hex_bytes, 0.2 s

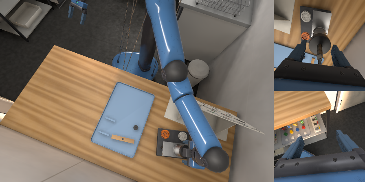R -383 797 799, -37 71 -61, -85 1 52, 94. L 268 685 -61, 0 100 0, -16 0 -99, 72. Base. Camera 1761, 6 95 32, 100 -6 0

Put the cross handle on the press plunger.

8008008008008008000007F07F57498008008003BE800800800
